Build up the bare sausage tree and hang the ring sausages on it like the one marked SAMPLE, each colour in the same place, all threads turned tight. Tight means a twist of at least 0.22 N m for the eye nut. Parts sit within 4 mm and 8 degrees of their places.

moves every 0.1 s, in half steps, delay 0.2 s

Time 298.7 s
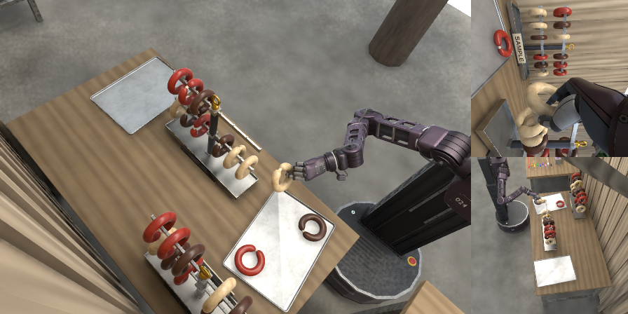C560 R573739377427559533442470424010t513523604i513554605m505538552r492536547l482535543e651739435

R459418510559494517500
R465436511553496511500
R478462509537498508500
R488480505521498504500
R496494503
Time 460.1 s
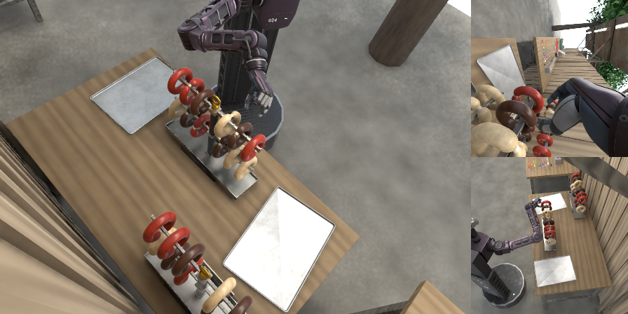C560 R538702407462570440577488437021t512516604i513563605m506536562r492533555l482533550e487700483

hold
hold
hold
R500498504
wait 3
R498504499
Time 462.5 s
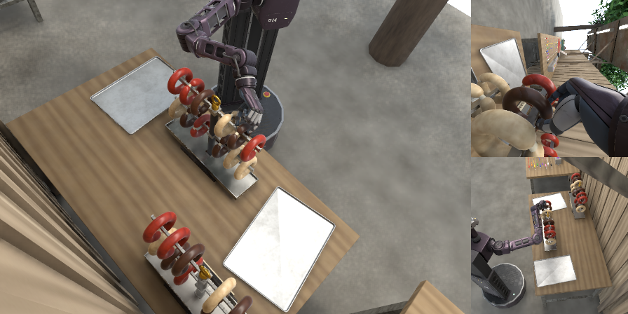C560 R531712399463569439578488439019t513518604i513561605m506536562r492533555l482533550e486703485

Rt500503500i500496500
Rt500503500i500496500
Rt500499500i499500500
Rt501507498i501493498m500500499r500500499
Rt501514496i502486496m500500497r500500498l500500498
Rt502519494i503482494r500500497l501500498
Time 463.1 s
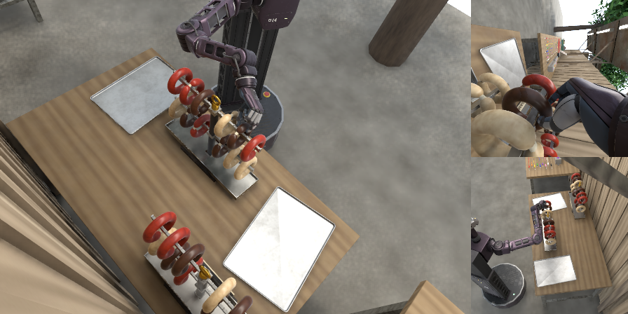C560 R531712399463569439578488439014t513521604i513558605m506536562r492533555l482533550e486703485

Rm500500497
R501496503t501518495m500500497r500500498l501501498
Ri502483494r500500498l500500498
R501494503m500500497r500500498l500500498
Rr500500498l500500498
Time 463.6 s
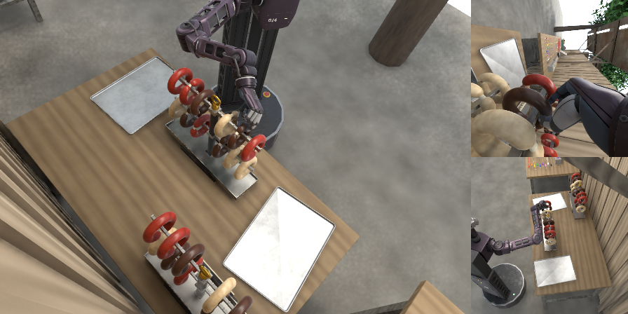C560 R531712399463569439578488439010t513523604i513555605m506537558r492533552l483533547e486703485

hold
Rm500500498r500500498l500501498
hold
hold
R503498504500502500500m500501499r500501499l500501499
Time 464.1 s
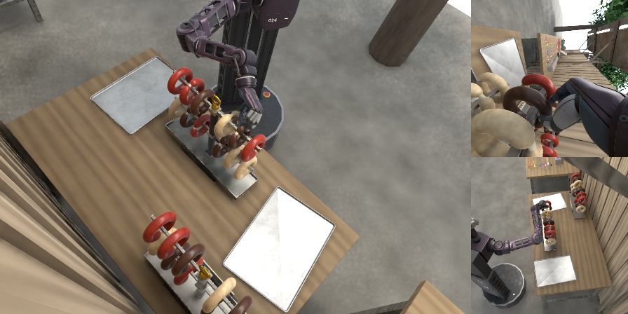C560 R531711399462569439578488439010t513523604i513555605m506537554r492533549l482534544e486703485

R500498504
R499500506500504500500
Rt501513496i502487496
R500500504t500504499i501496499
Rt500499500i500501500
Rt500497500i500503500
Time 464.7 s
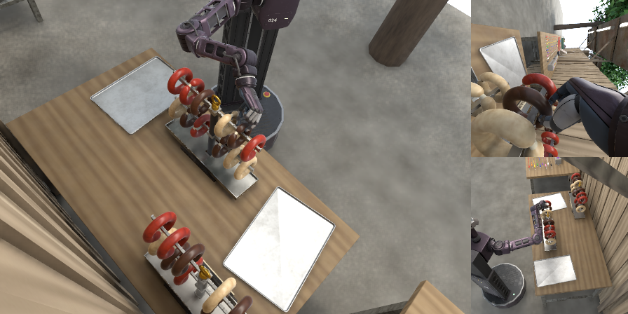C560 R531712399461570439577488437010t513523604i513555605m506538553r492534548l482535543e486703485

Rt500496500i500505500
Rt500494500i500506500m500499504r500500503l500499501
Rm500499506l500498504
Rm500499506r499501504l500499503
Rt500499500m499500505r500500504
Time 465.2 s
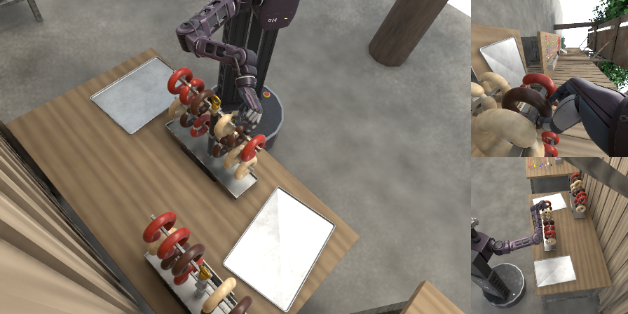C560 R531712399461570440577488437018t513518604i513561605m506537554r492534548l482535543e485703485

Rr500499504l500500501
Rm500500502l500500502
Rr500500502
Rm500500501l501499503
hold
R503498504l500500501
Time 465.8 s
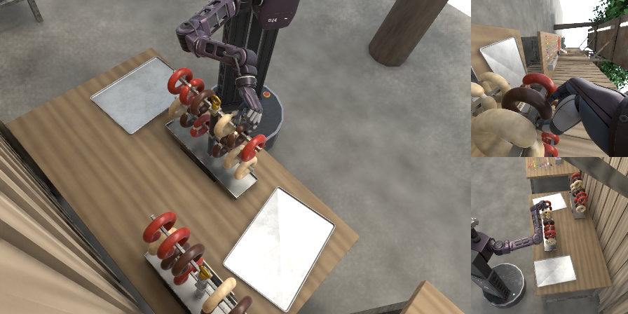C560 R531712399461570440577488437021t513516604i513563605m505536562r492534555l482534548e485703485

R504496505t500500501
R508490511
R512478520
R518466530
R523456539
R526448538498494495500
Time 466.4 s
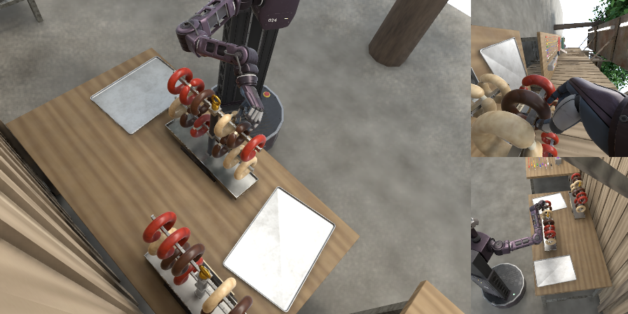C560 R532710401461570440577488437022t513516605i513563605m505536562r492534556l482533550e486703485

R519444528497486489500
R515450497498480483500
R516462456505480478500
R526480432516490477500
R539500432529506483500
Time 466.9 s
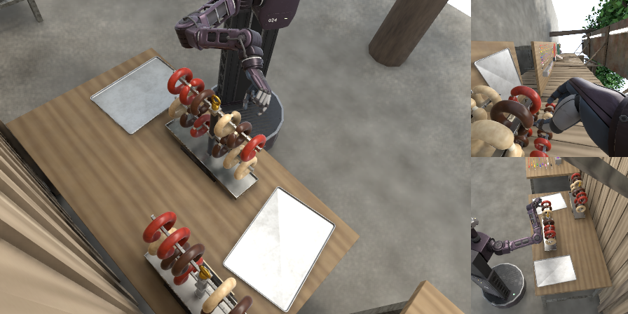C560 R536699406470571436580483443021t513516605i513563605m505536562r492534556l482533550e485699485

R542512454531516491500
R530510477523514498500
R512504495512508499500
hold
R501500503500502500500
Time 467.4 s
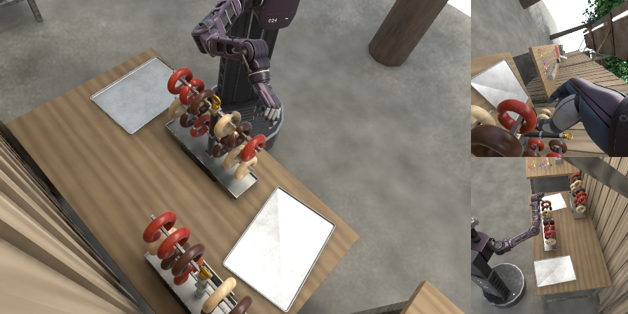C560 R544699394478585451577484438021t513516605i513563605m505536562r492534556l482533550e501695477

hold
hold
hold
hold
R498504499
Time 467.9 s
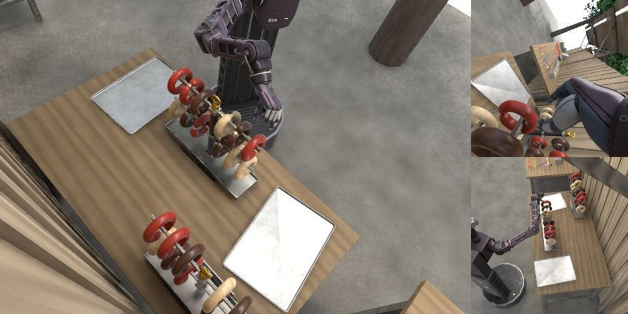C560 R544699394477585453576485436021t513516605i513563605m505536562r492534556l482533550e502695476

R498514495
R496526487
R494534481499500502500
R492536480
R491534482
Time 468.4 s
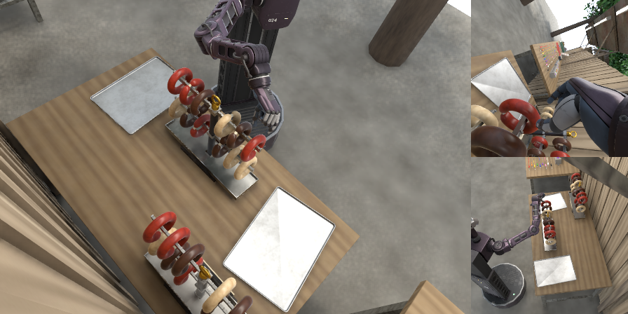C560 R543702392477585453576485436021t513516605i513563605m505536562r492534556l482533550e502696476

R491530486
R492526489
R496518491
R498512495
R501506498
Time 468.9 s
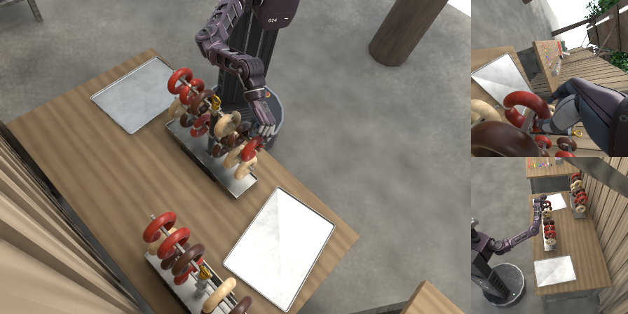C560 R541710388477585453576485436021t513516605i513563605m505536562r492534556l482533550e503699476

hold
R501498503
Rt500507500i500496501
hold
Rt500506499i500496500
Rt500501500i500494500
